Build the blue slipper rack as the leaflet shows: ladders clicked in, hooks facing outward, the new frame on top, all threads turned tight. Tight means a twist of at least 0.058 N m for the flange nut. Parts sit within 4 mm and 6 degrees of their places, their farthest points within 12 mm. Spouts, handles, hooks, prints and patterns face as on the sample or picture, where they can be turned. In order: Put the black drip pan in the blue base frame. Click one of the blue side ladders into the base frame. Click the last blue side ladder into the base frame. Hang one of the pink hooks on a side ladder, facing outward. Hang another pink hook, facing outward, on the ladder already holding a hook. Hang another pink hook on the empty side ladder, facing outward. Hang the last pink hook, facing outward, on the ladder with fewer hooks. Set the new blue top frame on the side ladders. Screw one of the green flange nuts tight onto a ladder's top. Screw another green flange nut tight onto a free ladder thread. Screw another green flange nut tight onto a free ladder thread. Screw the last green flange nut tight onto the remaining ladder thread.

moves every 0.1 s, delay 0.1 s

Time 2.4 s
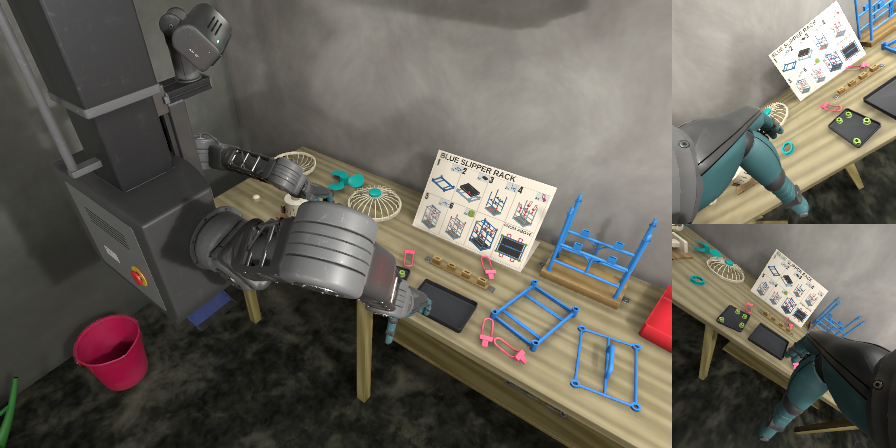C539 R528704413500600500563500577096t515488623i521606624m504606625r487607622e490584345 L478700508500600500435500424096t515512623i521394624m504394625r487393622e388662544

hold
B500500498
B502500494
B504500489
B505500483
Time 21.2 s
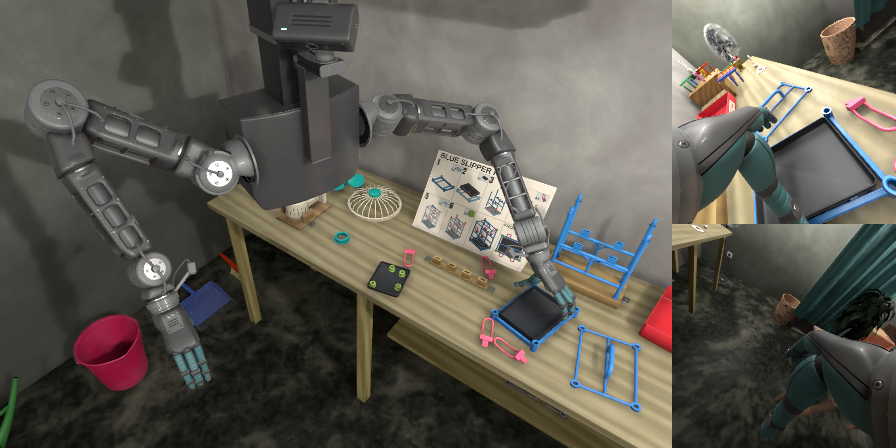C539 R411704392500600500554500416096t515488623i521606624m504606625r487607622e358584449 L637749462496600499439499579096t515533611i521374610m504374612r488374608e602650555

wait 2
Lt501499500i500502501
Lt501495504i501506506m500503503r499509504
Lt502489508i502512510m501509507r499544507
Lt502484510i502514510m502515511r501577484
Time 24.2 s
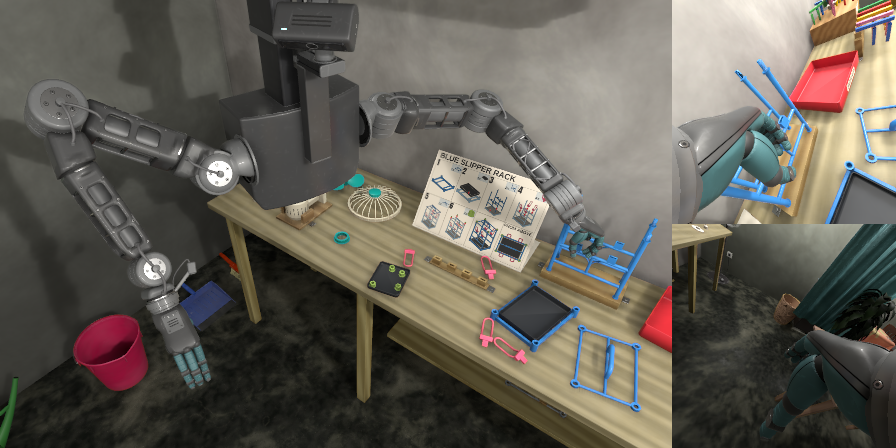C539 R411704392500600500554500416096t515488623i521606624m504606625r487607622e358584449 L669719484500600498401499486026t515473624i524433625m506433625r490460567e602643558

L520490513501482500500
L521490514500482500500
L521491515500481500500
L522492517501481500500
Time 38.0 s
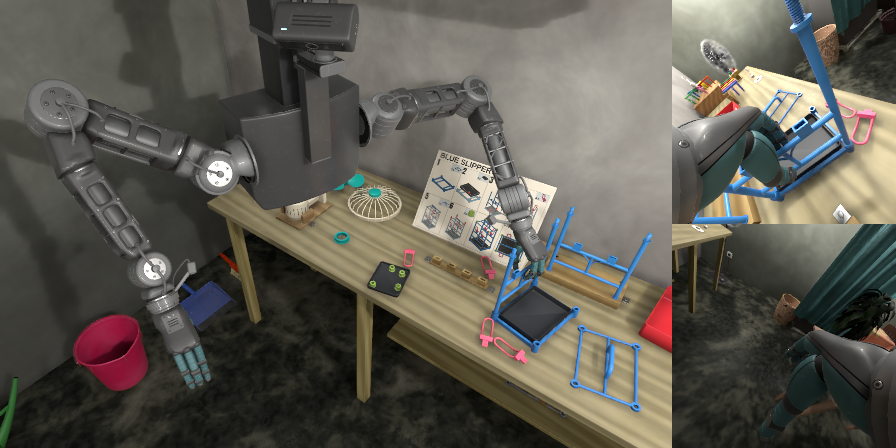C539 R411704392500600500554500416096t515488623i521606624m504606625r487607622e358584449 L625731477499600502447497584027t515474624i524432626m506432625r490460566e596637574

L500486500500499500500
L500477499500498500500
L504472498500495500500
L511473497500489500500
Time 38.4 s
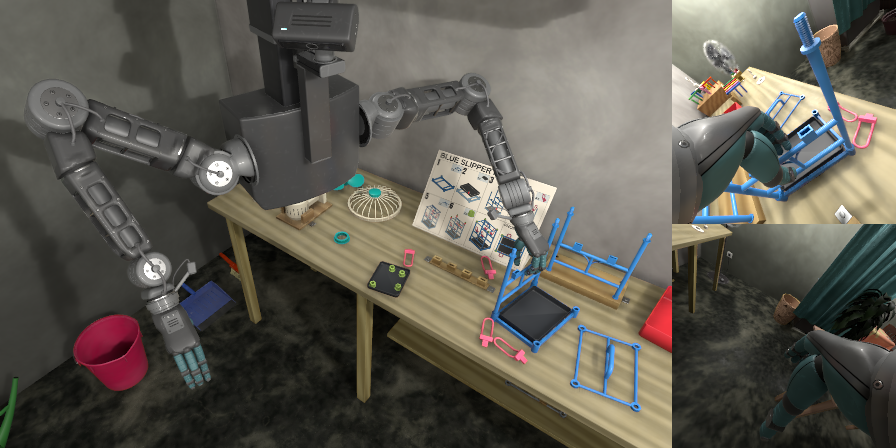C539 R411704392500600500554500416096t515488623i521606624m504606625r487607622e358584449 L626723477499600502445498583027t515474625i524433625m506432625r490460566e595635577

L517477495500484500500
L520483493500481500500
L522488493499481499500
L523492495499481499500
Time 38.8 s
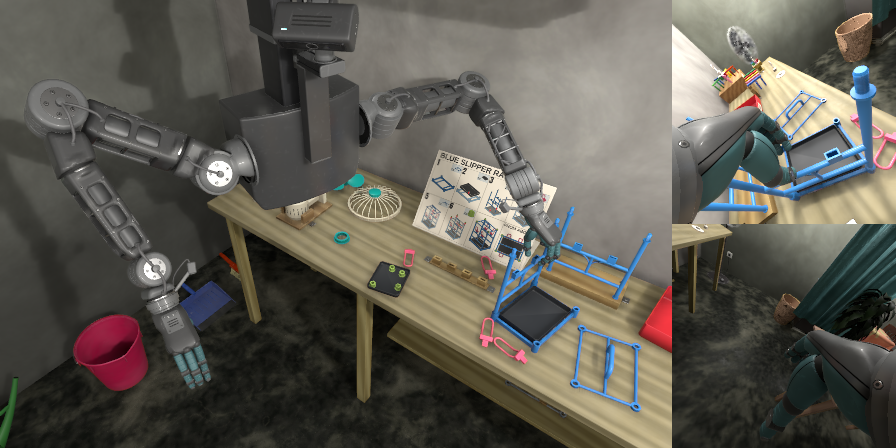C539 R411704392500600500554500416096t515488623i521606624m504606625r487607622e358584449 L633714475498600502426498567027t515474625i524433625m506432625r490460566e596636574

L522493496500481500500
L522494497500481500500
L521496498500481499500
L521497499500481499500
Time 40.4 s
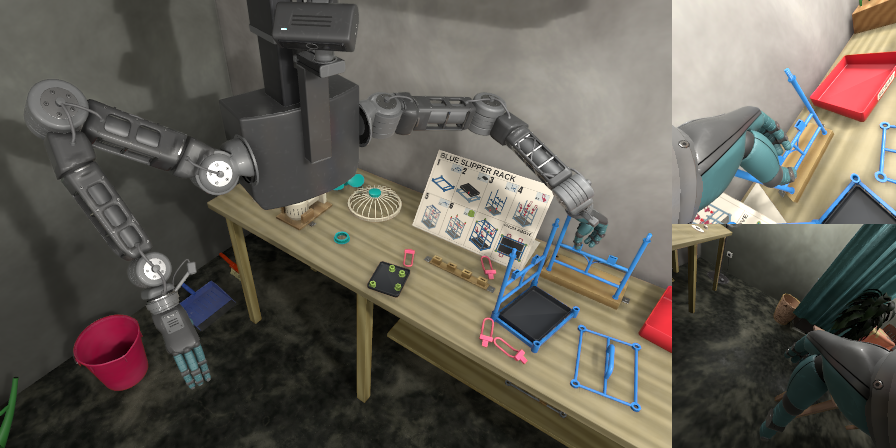C539 R411704392500600500554500416096t515488623i521606624m504606625r487607622e358584449 L668710483499600499409499459027t515474625i524433625m506432625r490460566e604643551

L522501509500481499500
L523504509500481499500
L522509508500482500500
L518514505500485500500
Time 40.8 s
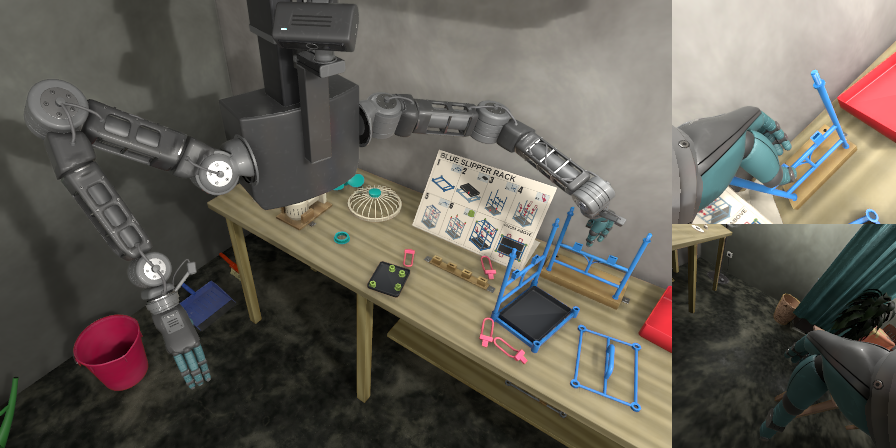C539 R411704392500600500554500416096t515488623i521606624m504606625r487607622e358584449 L678712487500600500424499435027t515474625i524433625m506432625r490460566e604647541

L512516503501488499500
L505514502501492499500
L501510501500496499500
L500506500
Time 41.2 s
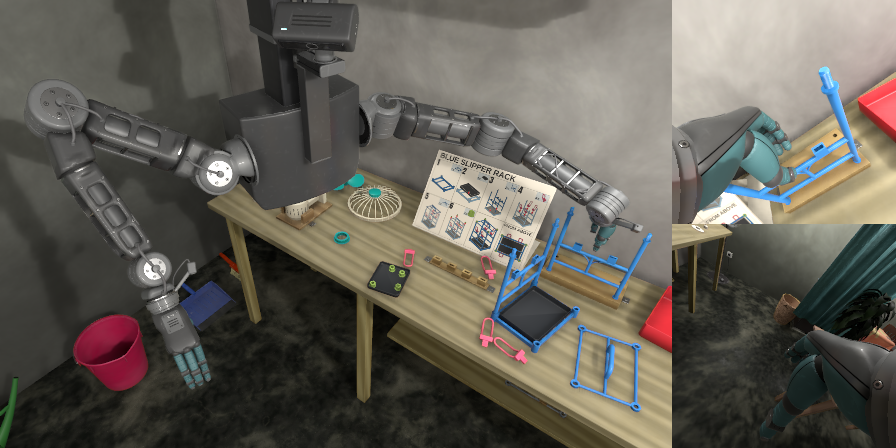C539 R411704392500600500554500416096t515488623i521606624m504606625r487607622e358584449 L682718488500600500436500423027t515474625i524433625m506432625r490460566e604650534

L501503500500499500500
hold
hold
hold
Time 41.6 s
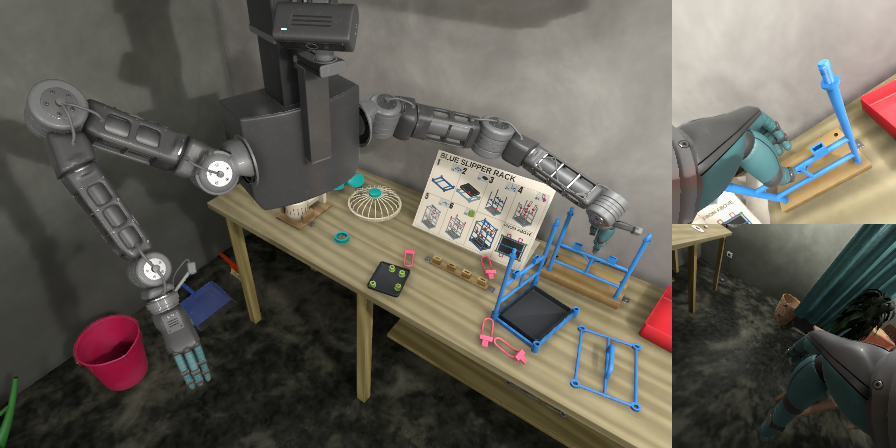C539 R411704392500600500554500416096t515488623i521606624m504606625r487607622e358584449 L682719488500600500437500423027t515474625i524433625m506432625r490460566e604650533

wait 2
L499504500500501500500t500498500i500501500m500501500
L499509500t500492498i500504499m500503499r500500499
L499515499t500496500i500503500m500504500r501500500
L499518499499501500500t501493498i499504499m500504499r500500499
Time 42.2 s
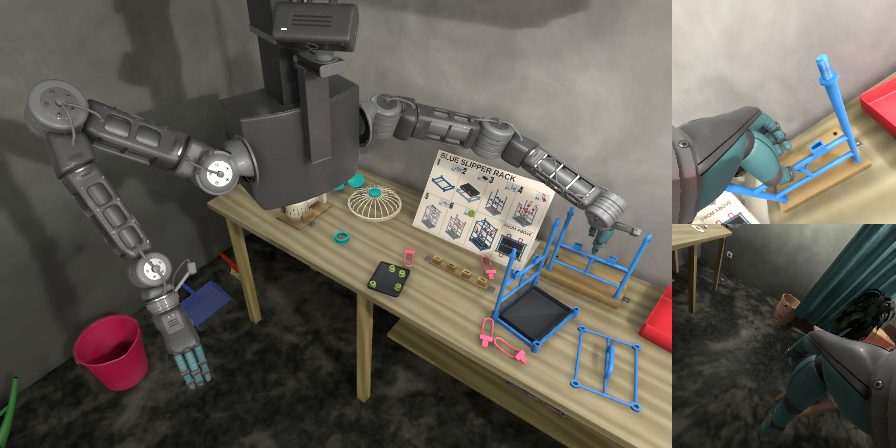C539 R411704392500600500554500416096t515488623i521606624m504606625r487607622e358584449 L682722488500600500436500423020t515470624i524435625m506434625r490460566e603652532

L499517499t500501501i500500501m500501501r500500501
L500515501t500495499i500503499m500503499r500500499
L500510500t500504501i500499500m500499500r500500501
L500506500t500503500i500499500m500499500
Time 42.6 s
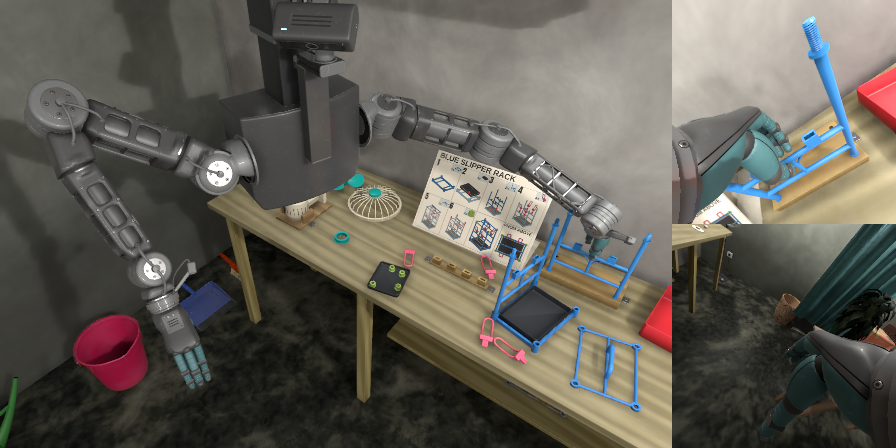C539 R411704392500600500554500416096t515488623i521606624m504606625r487607622e358584449 L682729488500600499435499424014t515467624i523438625m506438625r490460565e603654531

Lt500504501
L500501500
hold
hold
Lt500492500i498504500m498505501
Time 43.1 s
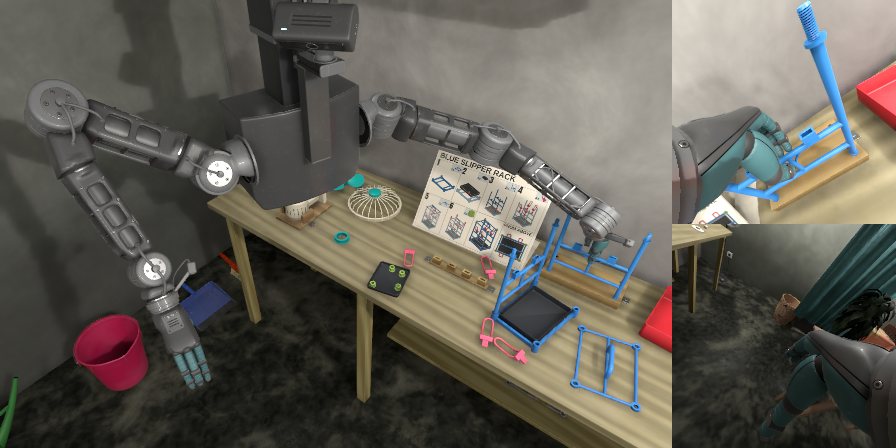C539 R411704392500600500554500416096t515488623i521606624m504606625r487607622e358584449 L682730488500600499435499424020t515471624i523436625m506436625r490460566e602655531

Lt500491500m498506499
Lt501490499i499504500m498507498
Li499506499m499508497
Lt501492499i499506499
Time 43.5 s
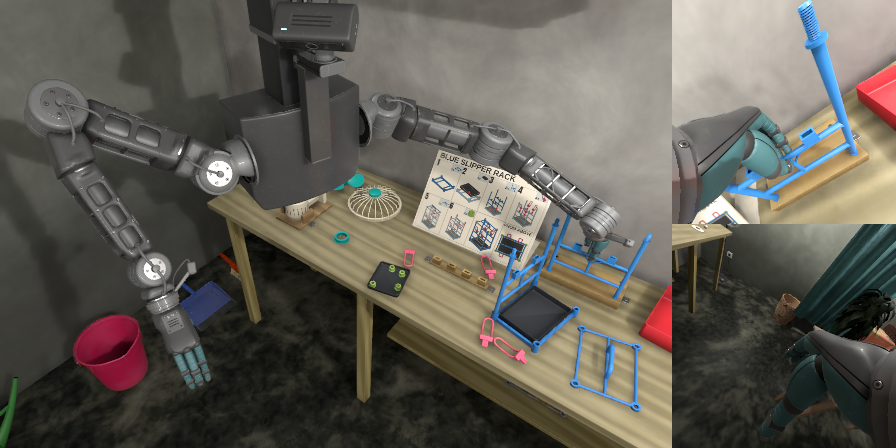C539 R411704392500600500554500416096t515488623i521606624m504606625r487607622e358584449 L682730488500600499435499424007t515463625i522441625m504442625r490460566e602655531

Lt501487497i499506499m500507498
Lt501483495i500507498m501508497
Lt501483494
Li500508497
Lt500484494m500508496
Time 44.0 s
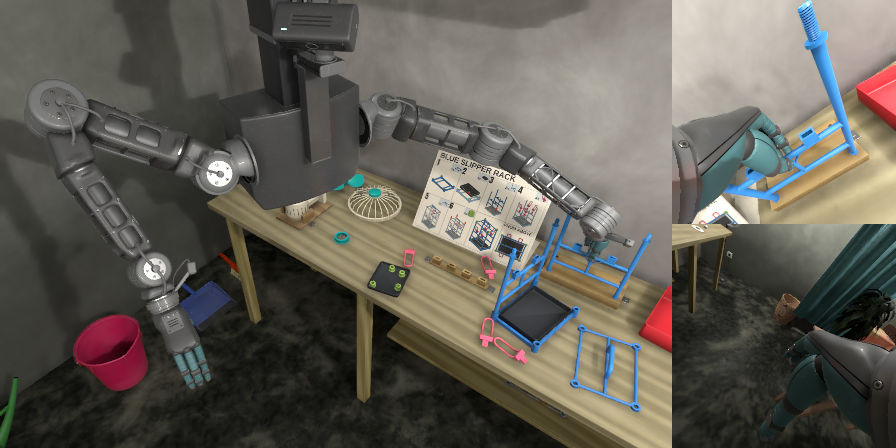C539 R411704392500600500554500416096t515488623i521606624m504606625r487607622e358584449 L682730488500600499435499424005t515462625i522442625m503442625r490460566e602655531

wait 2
L500495500
L500490500e503493502
L501486500e503489504
L501483499e503490504
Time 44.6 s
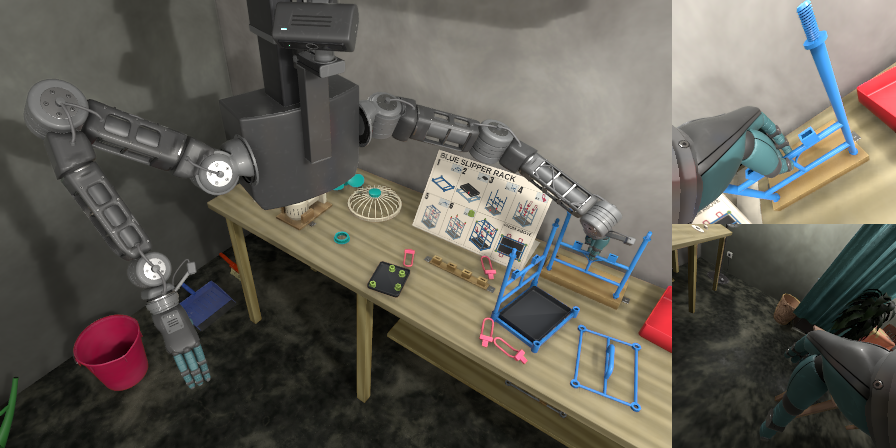C539 R411704392500600500554500416096t515488623i521606624m504606625r487607622e358584449 L682726488500600499435499424005t515462625i522442625m503443625r490460566e603652532

L499480499500503501500e503492509
L497479497500508501500
L493480493500512500500
L489483488500516500500
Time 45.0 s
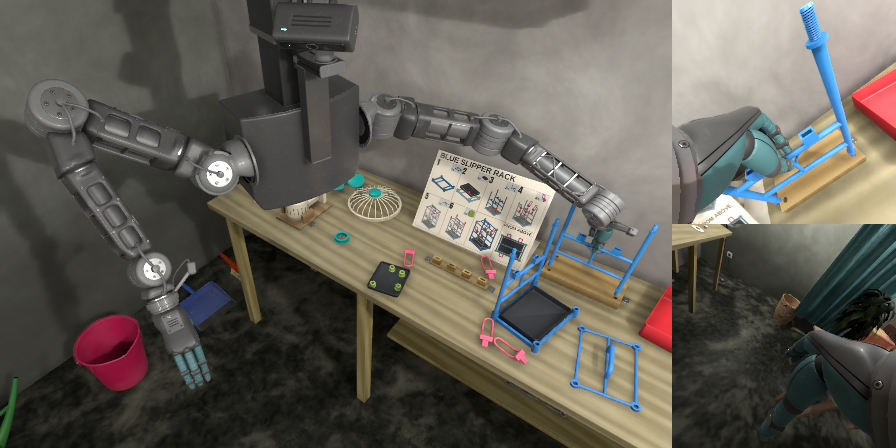C539 R411704392500600500554500416096t515488623i521606624m504606625r487607622e358584449 L680718487499600499428499431005t515462625i522442625m503443625r490460566e604648538

L487488485500518500500
L486492485500518500500
L485496485500518500500
L486498485500518500500
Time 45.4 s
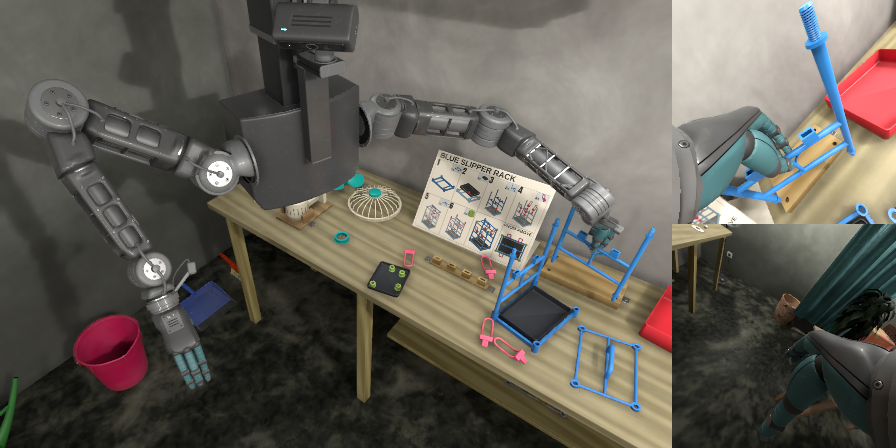C539 R411704392500600500554500416096t515488623i521606624m504606625r487607622e358584449 L675714480500600500412500453005t515462625i522442625m503443625r490460566e604646544

L487499486500519500500
L487499486500519500500
L487500486500518501500
L488500486500518501500
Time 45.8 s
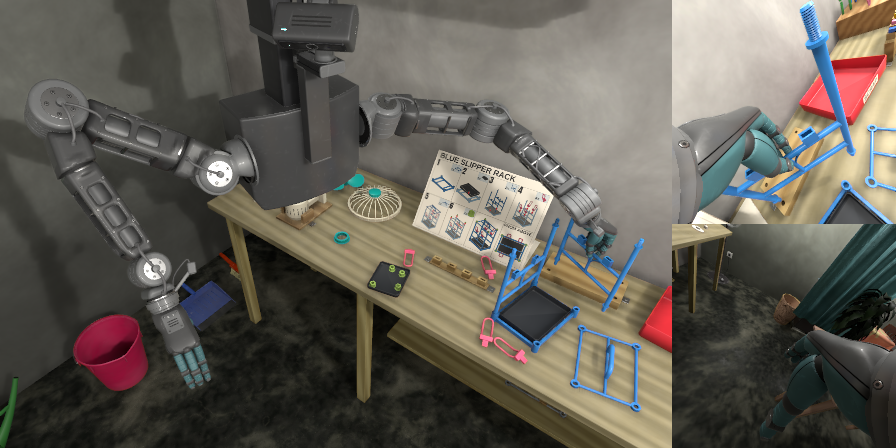C539 R411704392500600500554500416096t515488623i521606624m504606625r487607622e358584449 L669714473499600500402499480005t515462625i522442625m503443625r490460566e604645549

L488501486500518500500
L488501487500519500500
L488501487500519500500
L488501487499518500500
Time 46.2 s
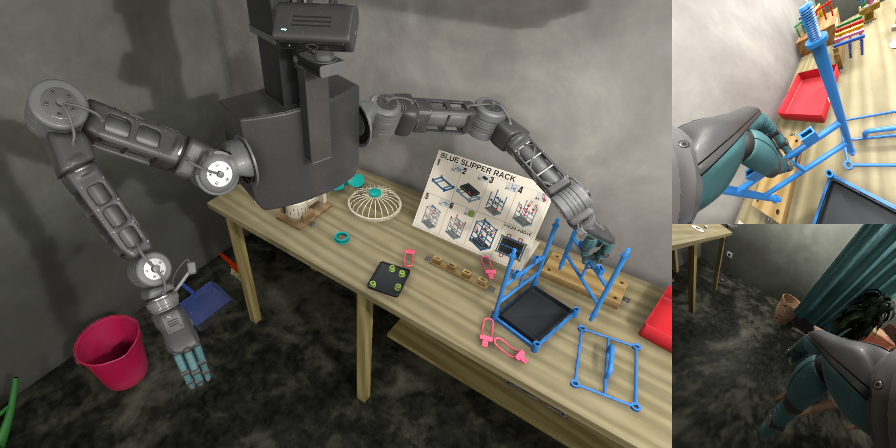C539 R411704392500600500554500416096t515488623i521606624m504606625r487607622e358584449 L664714467500600500400500508005t515462625i522442625m503443625r490460566e603645552

L488501486499518500500
L488501486500518500500e500496503
L487500486500519500500
L487499486500519500500
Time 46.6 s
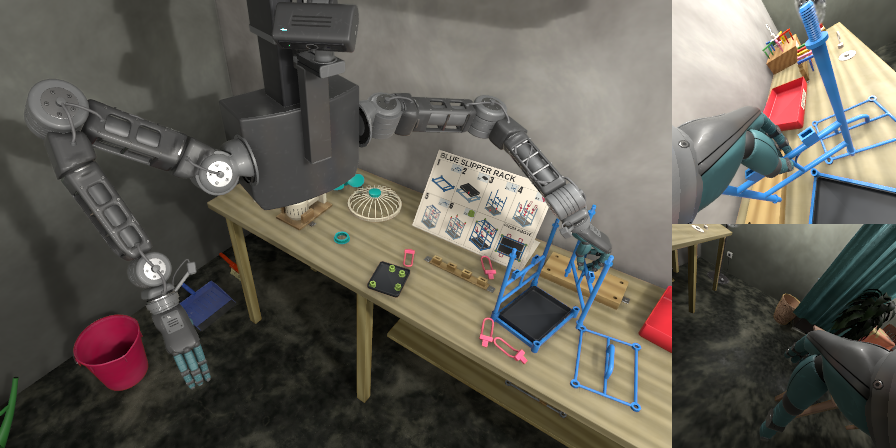C539 R411704392500600500554500416096t515488623i521606624m504606625r487607622e358584449 L659714461500600500406500535005t515462625i522442625m503443625r490460566e603644553

L487499486500518501500
L487498485500518501500
L486498484500518500500
L485498484499518500500
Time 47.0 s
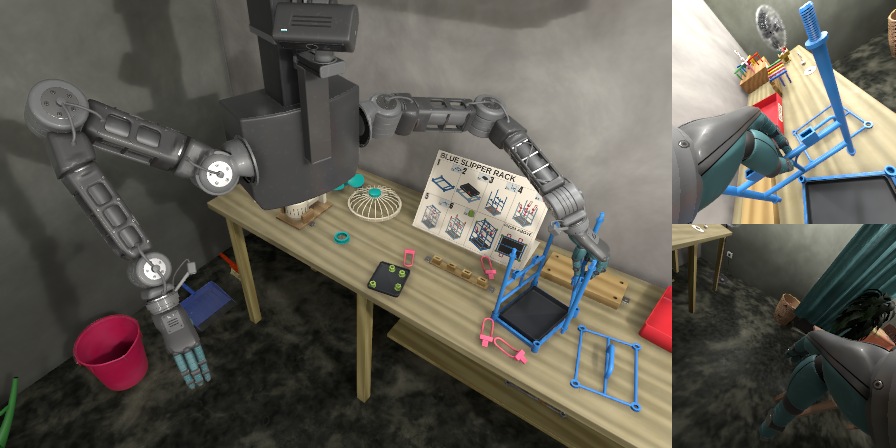C539 R411704392500600500554500416096t515488623i521606624m504606625r487607622e358584449 L653714454500600500420500559005t515462625i522442625m503443625r490460566e603644553

L485501485499517500500
L486504486500516500500
L490508489500513500500
L494511493500510501500
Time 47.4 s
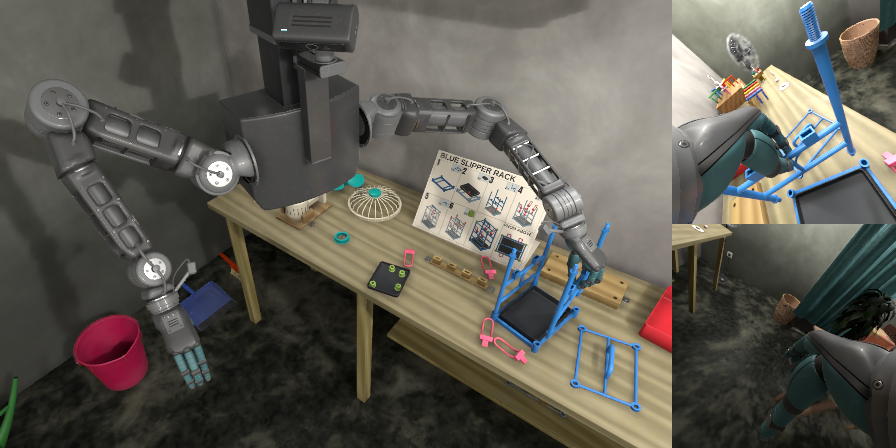C539 R411704392500600500554500416096t515488623i521606624m504606625r487607622e358584449 L647715448500600500436500577005t515462625i522442625m503443625r490460566e604645551

L497512498500506501500
L499509499500503500500
L500505500
L500502500
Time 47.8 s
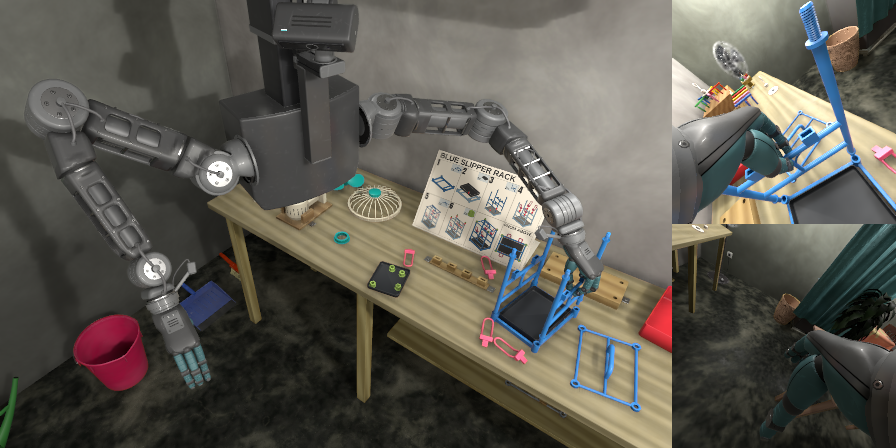C539 R411704392500600500554500416096t515488623i521606624m504606625r487607622e358584449 L647719447500600500441500581005t515462625i522442625m503443625r490460566e604646550

hold
L500501500
hold
hold
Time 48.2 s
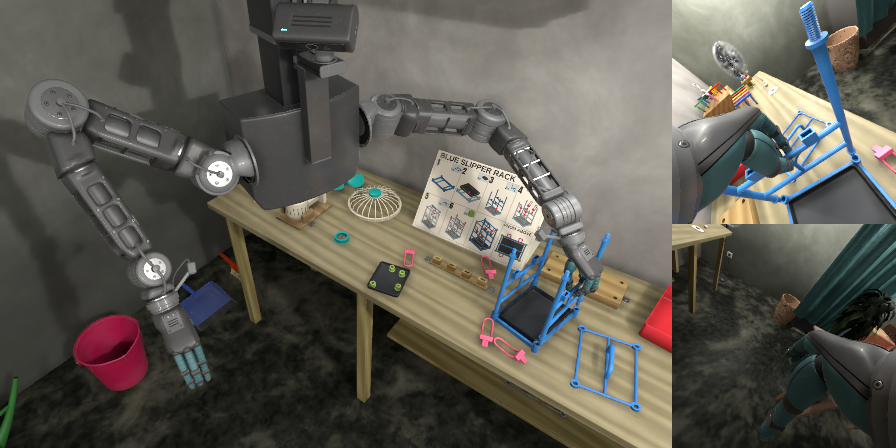C539 R411704392500600500554500416096t515488623i521606624m504606625r487607622e358584449 L647720447500600500441500580005t515462625i522442625m503443625r490460566e604646550

hold
L501503500500502502500
L502506500500504503500
L501507500500503502500
L500506500
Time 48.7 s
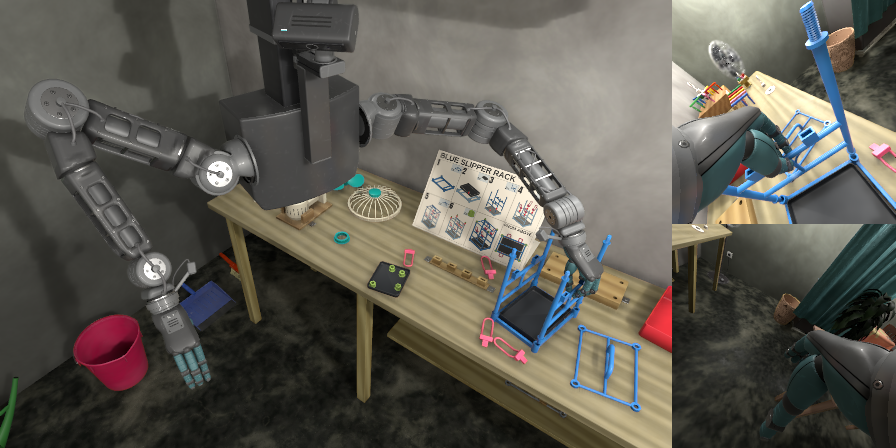C539 R411704392500600500554500416096t515488623i521606624m504606625r487607622e358584449 L647722447497600500443499582005t515462625i522442625m503443625r490460566e604647549

L500506500
L501505500
hold
L500501500
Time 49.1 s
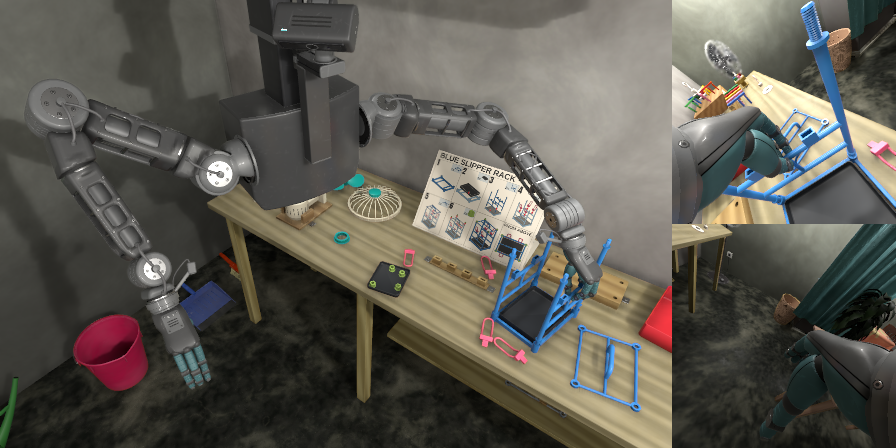C539 R411704392500600500554500416096t515488623i521606624m504606625r487607622e358584449 L647724447497600500444498583005t515462625i522442625m503443625r490460566e603648548

hold
hold
L500503500t501489497i501504499m502503499r500500499
L500507500t504469485i499514494m502512494r500500497
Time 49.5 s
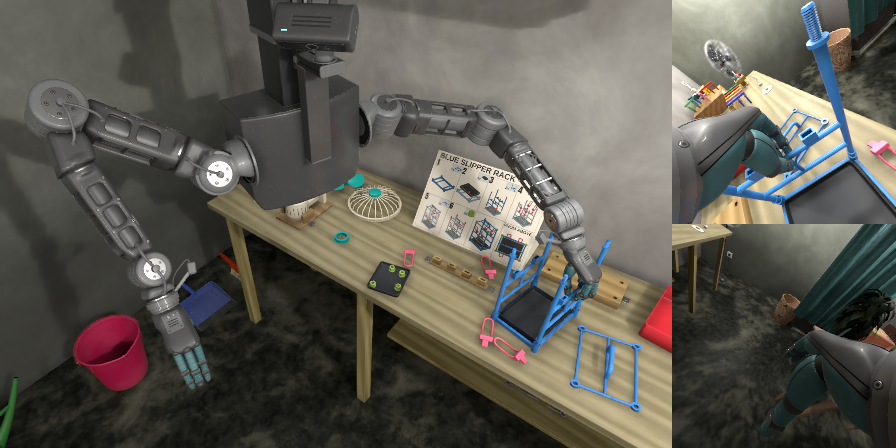C539 R411704392500600500554500416096t515488623i521606624m504606625r487607622e358584449 L647725447497600500444498583005t515462625i522442626m504442625r490460566e603648548

L500509500t507453469i497524488m501521487
L500509500t508449463i495527485m499524484r500500497
L499510501t507451464r500500497e500499498
L498510503r500500497
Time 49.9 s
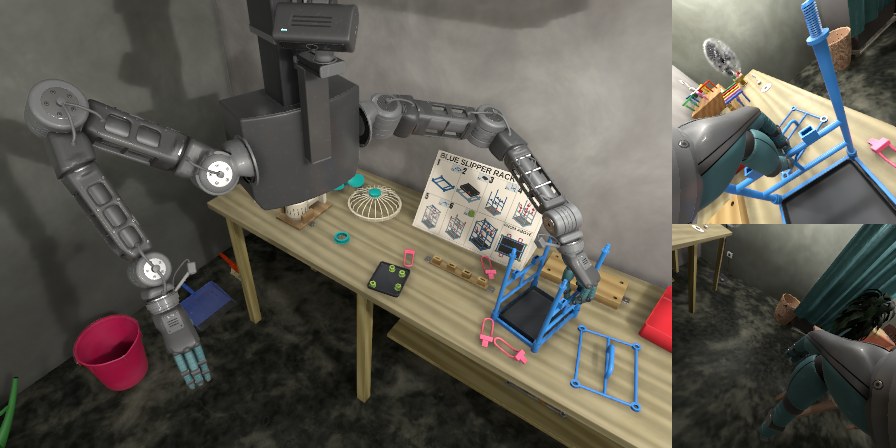C539 R411704392500600500554500416096t515488623i521606624m504606625r487607622e358584449 L647729448497600500444498583000t516458624i524443625m507443624r490460562e603649547

L498511503t507453466m498524485r500500497
L497516505t507455467r500500497
L496520506
L494523509t511455466i495524487m499521487r500499498
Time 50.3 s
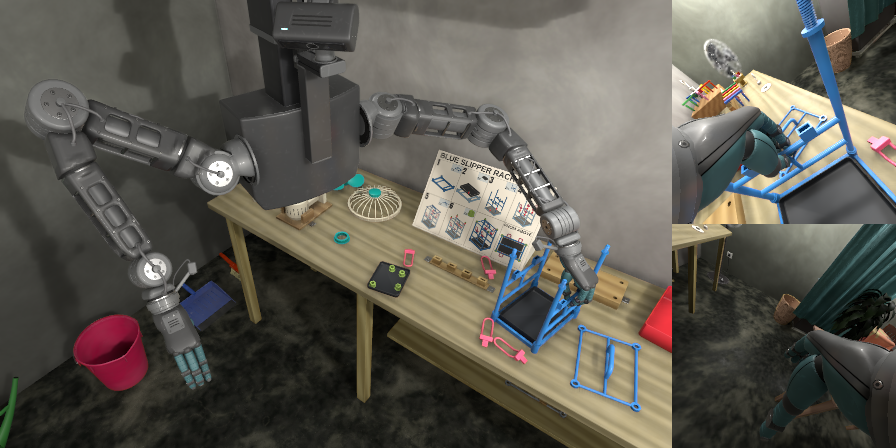C539 R412704392500600500554500416096t515488623i521606624m504606625r487607622e358584449 L647731447498600498444501583000t512456622i524445624m506445623r490460559e603649548

L493524510
L494524510
L495520509t513456467i496523488r500499498
L496515508
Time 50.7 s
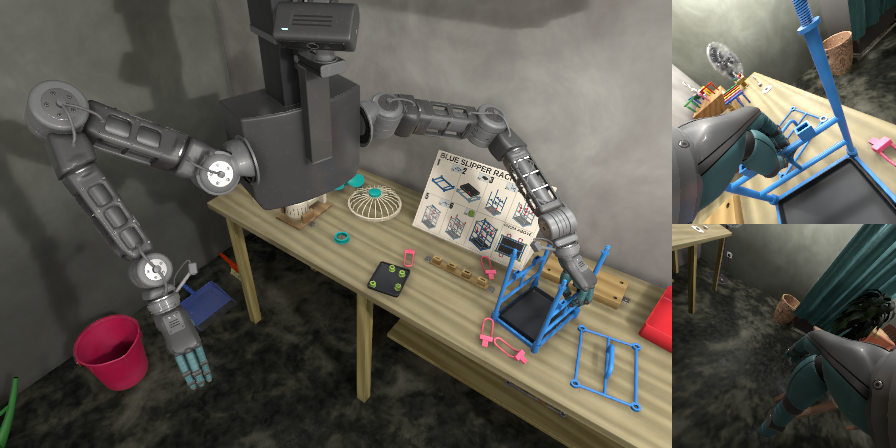C539 R412704392500600500554500416096t515488623i521606624m504606625r487607622e358584449 L647731447499600496444502583000t510455622i523446623m505444622r490458557e603649548

L497510506
L499506504
L499506503
hold
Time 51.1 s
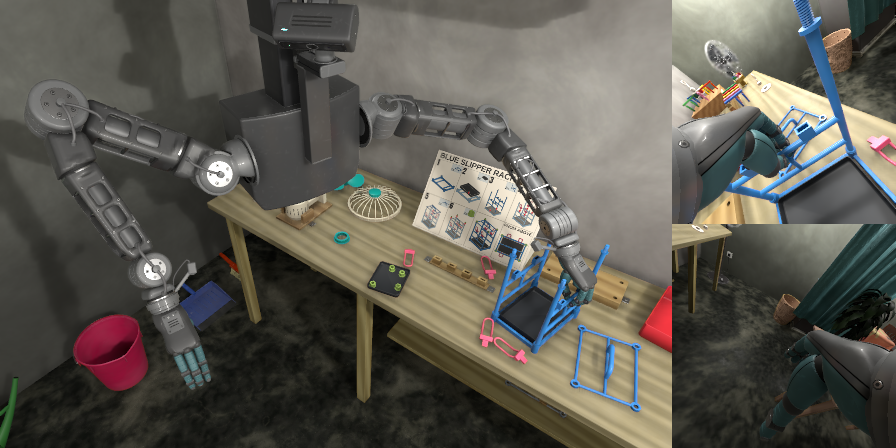C539 R411704392500600500554500416096t515488623i521606624m504606625r487607622e358584449 L647731448498600498444500583000t510455622i523445624m505444623r490458556e603649548

hold
L499500501500500500500
hold
hold
hold
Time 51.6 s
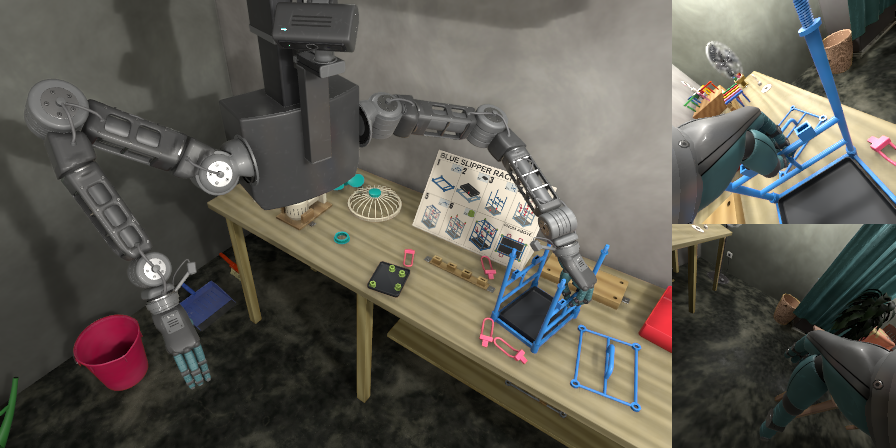C539 R411704392500600500554500416096t515488623i521606624m504606625r487607622e358584449 L646731448498600497444501583000t510455622i523445624m505444623r490458556e603649548

L500501500t511459473i496521490m500520489r499499500
L500503501502500501500t505479491i498510496m500509496r500499500
L499505502t500501500i500499500m500499500r500501500
L499506503502500501500t500502500i500497500m500497500r501501500
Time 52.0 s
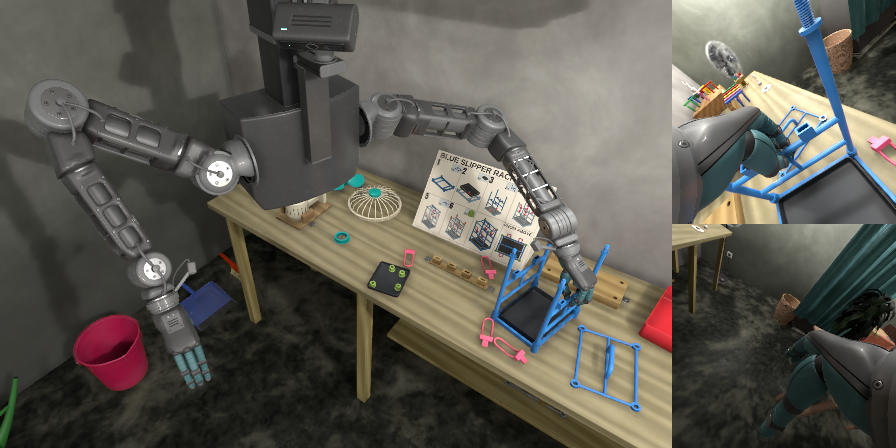C539 R411704392500600500554500416096t515488623i521606624m504606625r487607622e358584449 L647731448498600498443500583000t510457623i523445624m505444623r490457556e603649548

L499506504502500501500t500503499i500495500m500495500
L499505503t502514501i500489501m500488502r500501503
Lt504516502i500487501m501486502r500501505
Lt504512502i500491501m501491502r500501505
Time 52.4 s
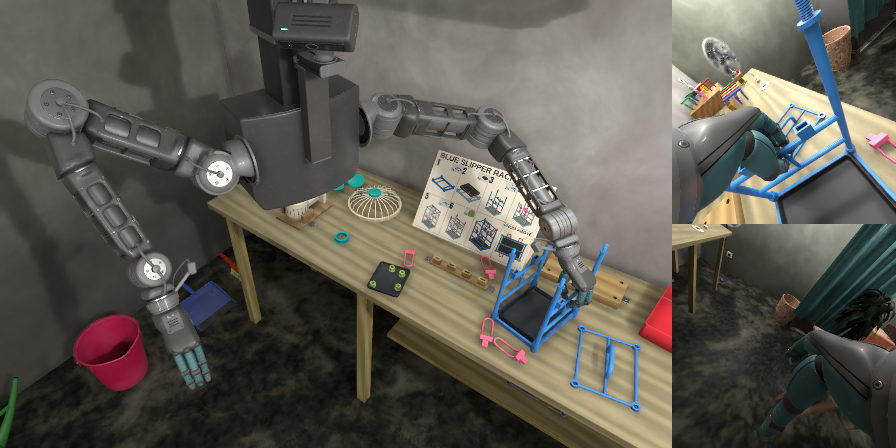C539 R411704392500600500554500416096t515488623i521606624m504606625r487607622e358584449 L646732449497600500444498583015t511465623i523436625m505435624r490459557e603650547

Li500499501m501500501r500501506
Lr500500505
Li500503500
Lt501500500r500500502
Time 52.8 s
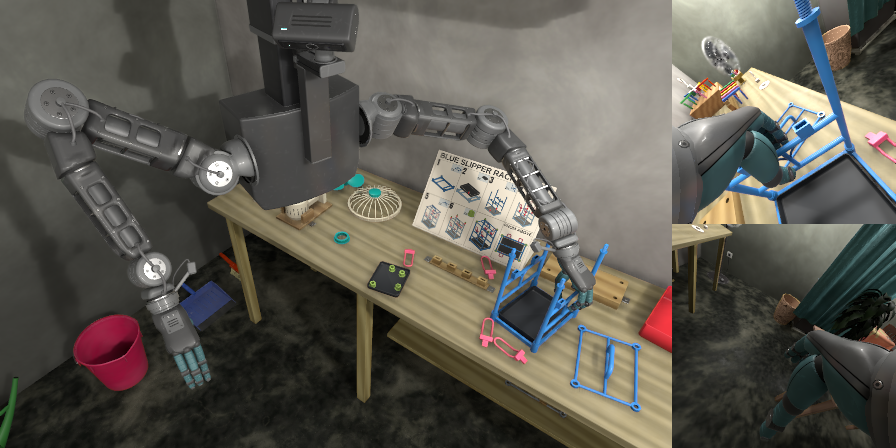C539 R411704392500600500554500416096t515488623i521606624m504606625r487607622e358584449 L646732449497600500444498583027t514474624i523432626m506432625r491460564e603650547

L501499500
L501496500
L501491500
L500482500
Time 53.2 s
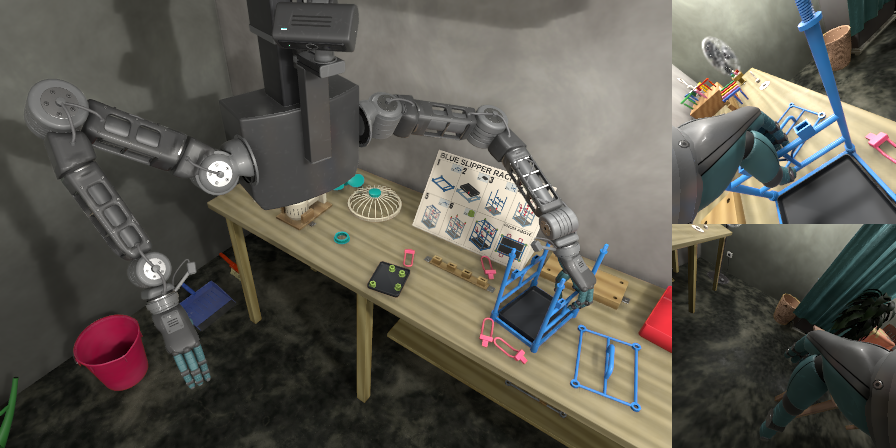C539 R411704392500600500554500416096t515488623i521606624m504606625r487607622e358584449 L646730448497600500443499582026t515474624i523433625m506433625r491460566e603649548

L500474501
L495471509499496501500
L487471521497490503500
L482480530497488503500
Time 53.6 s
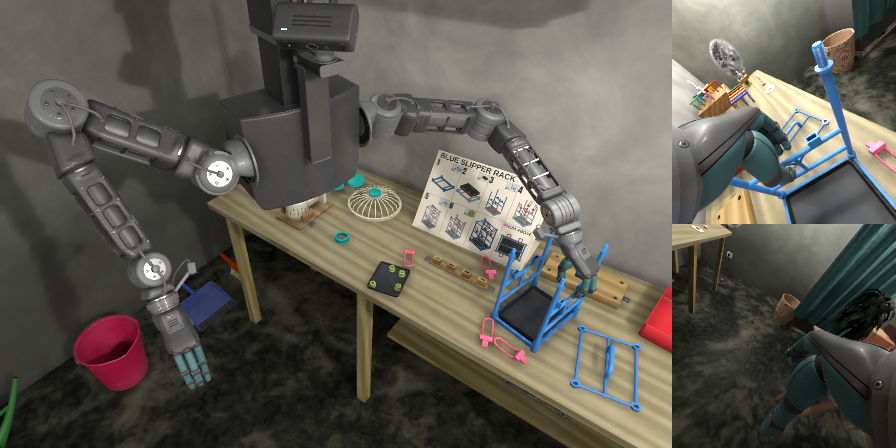C539 R411704392500600500554500416096t515488623i521606624m504606625r487607622e358584449 L644718453496600497438499578026t515474624i523433625m506433625r491460566e603644556

L480490531497488503500
L483496523497491502500
L489499515498494501500
L494500507499497501500
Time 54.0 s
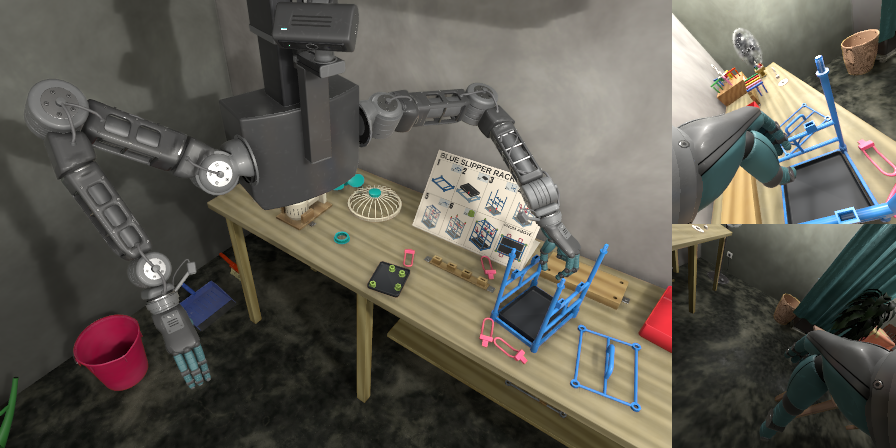C539 R411704392500600500554500416096t515488623i521606624m504606625r487607622e358584449 L636715463494600492428501569026t515474624i523433625m506433625r491460566e599640567

hold
hold
L500501500500500500500
Lt500502501i500497501m500502499
L500500500t500512502i499486502m499512491
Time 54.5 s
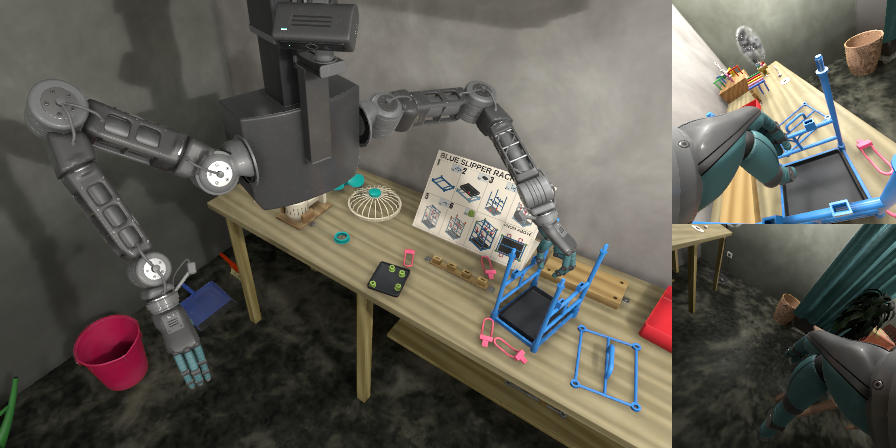C539 R411704392500600500554500416096t515488623i521606624m504606625r487607622e358584449 L636716463494599492427501568026t515474624i523433626m506433625r491460566e599639568

Lt500525501i496472501m499519475
Lt500532499i495468498m500521458
Lt500527497i494477496m502511463
Li495489497m500501479
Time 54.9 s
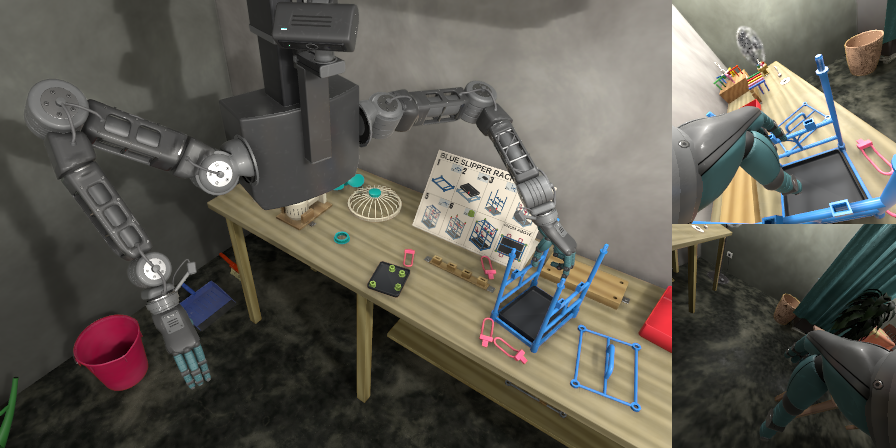C539 R411704392500600500554500416096t515488623i521606624m504606625r487607622e358584449 L636715463494599492427501568059t515502625i519401626m506456589r491460566e599639568

Lm500500492
Lm500500496
hold
hold
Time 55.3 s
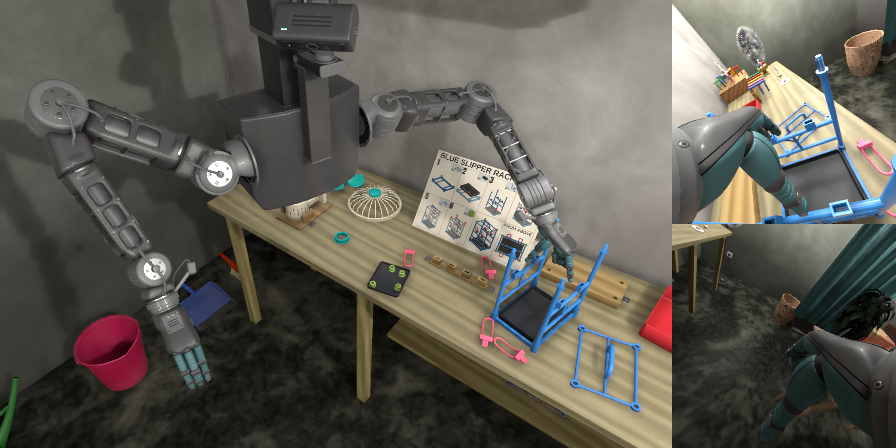C539 R411704392500600500554500416096t515488623i521606624m504606625r487607622e358584449 L636715463494599492427501568072t515512623i515395624m506456575r491460566e599639568

hold
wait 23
L497500504500499500500t500484502i500516502
L493500509499498501500t500483502i500517502
L488501516499496501500t500486501i500514501
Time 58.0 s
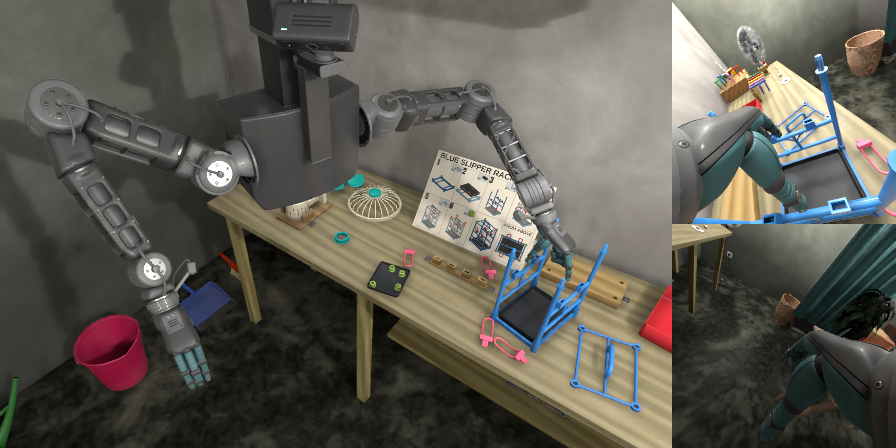C539 R411704392500600500554500416096t515488623i521606624m504606625r487607622e358584449 L634715465493599491426501567053t515500625i515408626m506456574r491460566e599638570

L483501523498493502500t500490500i500510500
L477502530497490503500t500490500i500510500
L473504535496487503500t500496500i500503500
L474508537495485503500t501477497i501520497m500500498r499500498
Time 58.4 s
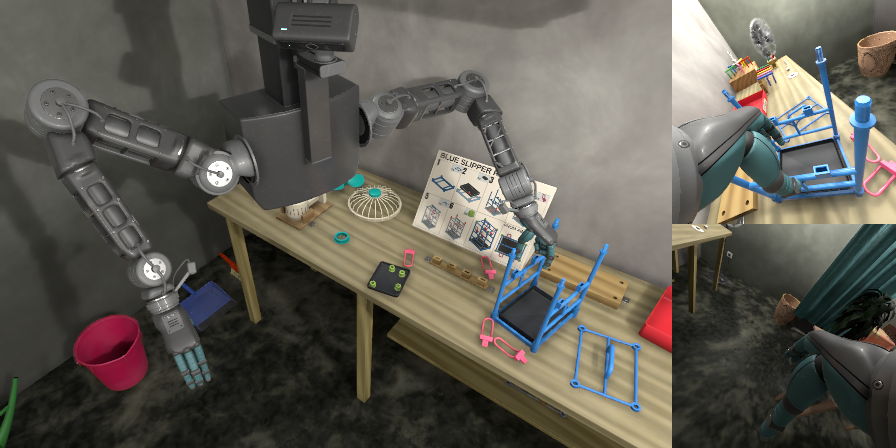C539 R411704392500600500554500416096t515488623i521606624m504606625r487607622e358584449 L624716476492599486417501556036t515489625i515419626m506456574r491460566e593633580

L478513537495485504500t500498500i500503500m500501500r499500500e485489525
L484520535495484504500t500501500i500501500m500500501r500500501
L490526534494484503500t500507501i500493501
L495532533494484503500t500502500i500497500
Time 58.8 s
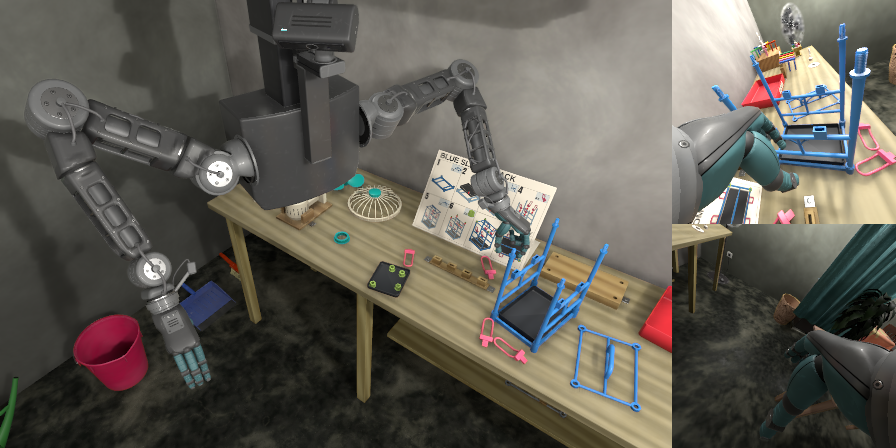C539 R411704392500600500554500416096t515488623i521606624m504606625r487607622e358584449 L616725491492597476406501535030t515485625i515424626m506456574r490460566e588629588

L499534531494484503500
L501536528494484502500
L501538526494485501500
L502537521495487500500
